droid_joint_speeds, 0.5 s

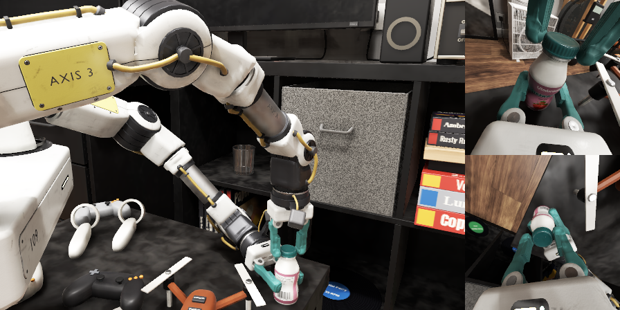R joints -16 68 17 63 -21 51 -54, 538 46 112, 1 0 -100, -100 1 -1, 32. L joints 38 107 48 64 31 49 39, 538 47 42, 29 -94 -20, -96 -29 1, 38. Torso joints 294. Camera 282 -530 462, 24 93 -27, 97 -25 1

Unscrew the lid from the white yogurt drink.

[0.18, 0.05, 0.33, 0.02, -0.39, 0.06, -1.78, 0.69, 0.00, 0.00, 0.00, 0.00, 0.00, 0.00, 0.00, 1.00, 0.000]
